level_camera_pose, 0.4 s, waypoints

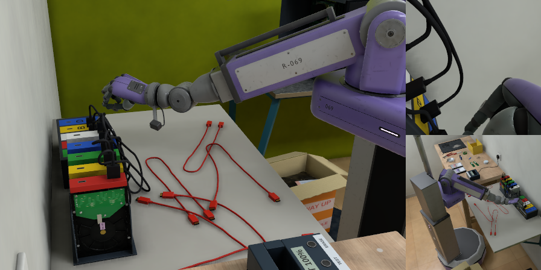R -250 474 1174, -62 62 48, -73 -68 -7, 0, tips 16 41 118, 17 53 120, 6 35 83, -8 30 75, -17 31 66. Base. Camera 604, 1 43 90, 100 -2 0
R438619544438562548427432493000t500500500i500500500m500500500r500500500l500500500 B500500500

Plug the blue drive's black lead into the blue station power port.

R437624538455552573428431505005t499489504i498512502m500501503r500501503l499501503
